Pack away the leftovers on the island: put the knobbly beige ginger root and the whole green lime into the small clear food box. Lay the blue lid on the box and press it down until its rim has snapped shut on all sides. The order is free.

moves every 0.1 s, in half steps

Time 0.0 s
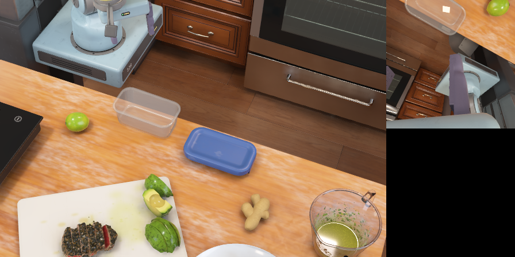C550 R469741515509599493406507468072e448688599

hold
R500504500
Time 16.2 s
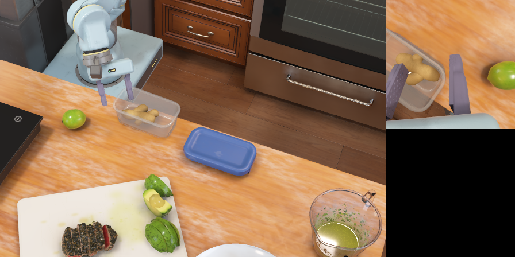C550 R461787510521580443406500466053e476728614

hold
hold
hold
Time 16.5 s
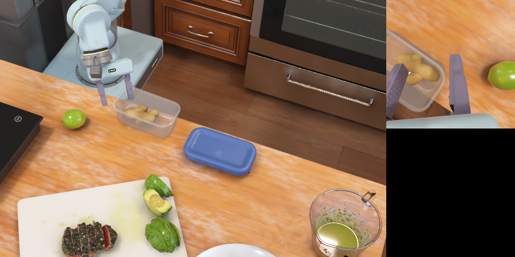C550 R461787510521580443406500466053e476728614

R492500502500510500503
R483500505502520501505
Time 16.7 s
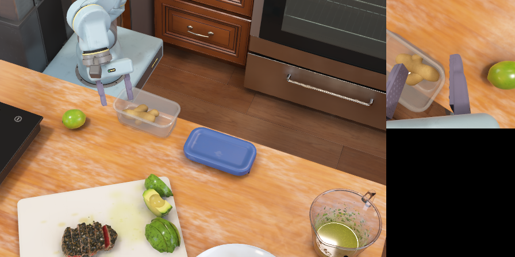C550 R460787510519580443405500469054e477728614

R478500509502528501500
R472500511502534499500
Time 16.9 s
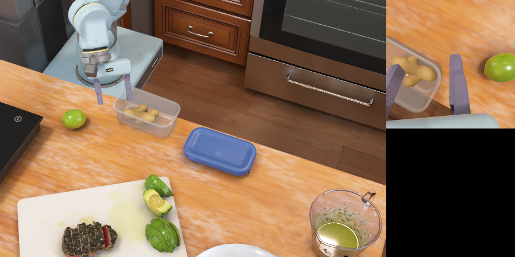C550 R457787511513581442402500479058e483730614

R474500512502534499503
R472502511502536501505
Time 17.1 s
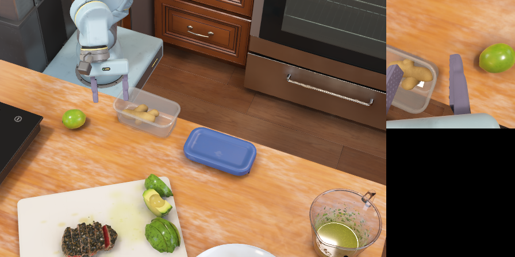C550 R454787512505581442400501492061e489734613

R472502511502536501500
R474502510502536501503
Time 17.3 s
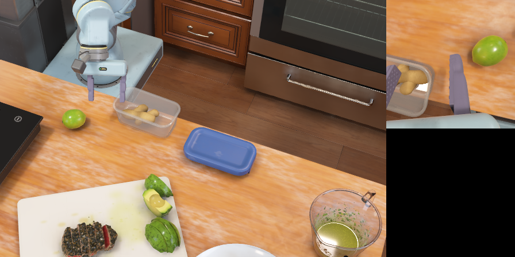C550 R451787513497582442400500506063e495738611

R474502510502536499500e547534482
R476502510502536499503e542534479
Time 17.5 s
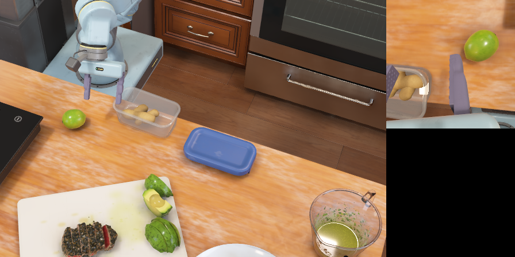C550 R449788514489582444402500519066e501741609

R476504511502534499500
R478506511502534501500
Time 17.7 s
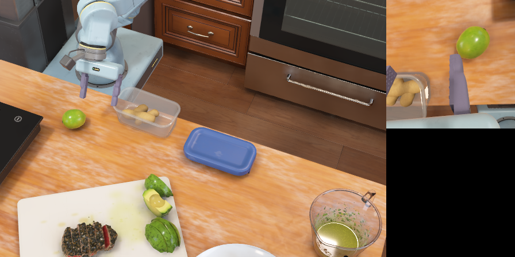C550 R446788515482582446405500532069e505745607

R471506513502536499500
R467510514502536499500
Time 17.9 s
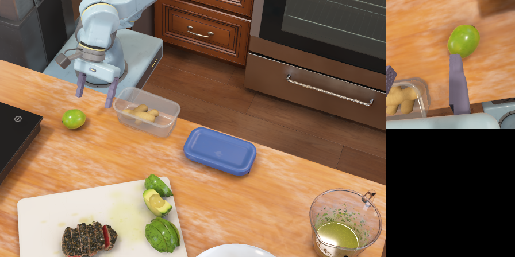C550 R443789517475583450411500545069e509750603

R460516519502534499500
R456520522502534499500
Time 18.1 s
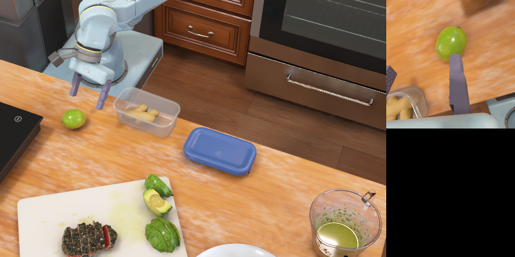C550 R438791518469583454417500556069e512754599

R464520517502528499500
R476516511502520499500
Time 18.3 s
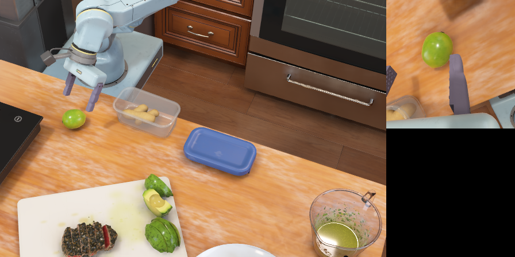C550 R434793521464584459424500565069e513756595

R487508506
R497502503500504500500
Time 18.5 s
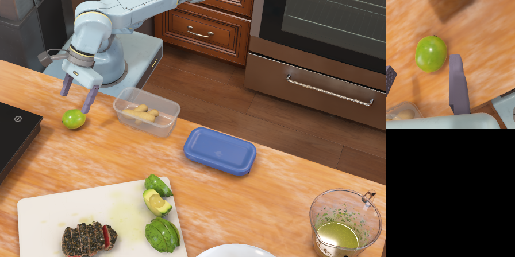C550 R432794521463584461427500569069e514758593

hold
hold
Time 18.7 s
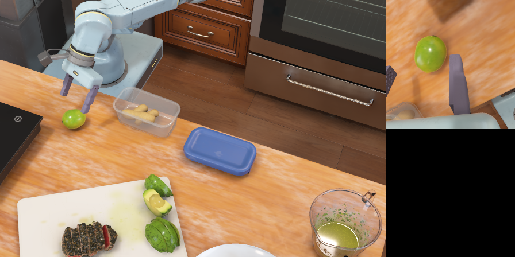C550 R433794521462584461428500569069e514758593

R498522494
R498542488
